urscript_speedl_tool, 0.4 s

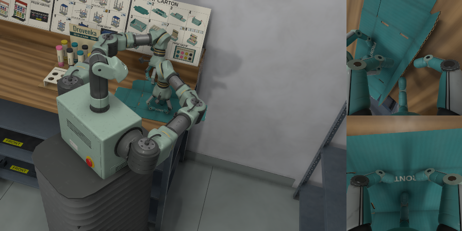R 65 1230 1377, -1 100 -2, -71 1 70, 46, tips 0 -30 133, 31 13 133, -25 15 132. L 27 1178 1512, -7 92 -39, -74 21 64, 44, tips 0 30 132, 27 -16 132, -23 -18 128. Base. Camera 1232, 7 68 73, 99 -11 0

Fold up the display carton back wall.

speedl(in_tool([0.000, 0.000, 0.000, 0.00, 0.00, 0.00]), a=5) # right
rq_move(161) # right
set_thumb([0.000, 0.000, 0.000]) # right
set_index([-0.007, 0.004, -0.002]) # right
set_middle([-0.004, 0.002, 0.000]) # right
speedl(in_tool([0.067, -0.036, 0.059, 0.13, 0.24, 0.02]), a=5) # left
rq_move(168) # left
set_thumb([0.000, 0.006, 0.002]) # left
set_index([0.000, 0.000, 0.000]) # left
set_middle([-0.013, 0.003, 0.008]) # left
set_base([0.000, 0.000, 0.000])
